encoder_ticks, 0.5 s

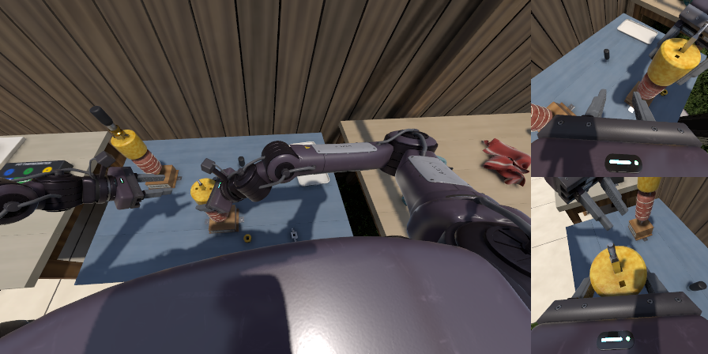R joints 62 32 -85 123 -39 -35 -95, 375 120 255, 30 68 -67, 91 -41 0, 75. L joints 32 95 -52 122 -32 20 -121, 429 245 266, 33 -65 -68, -89 -45 0, 47. Torso joints 766. Base. Camera 121 -10 741, 50 -10 -86, -19 -98 0
2752,2415,1081,3448,1601,1653,971,75,2411,3129,1461,3441,1689,2273,675,47,766,0,0,2048

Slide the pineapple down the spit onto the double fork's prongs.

2744,2416,1073,3441,1620,1654,952,73,2411,3128,1462,3440,1688,2273,674,47,766,0,0,2048
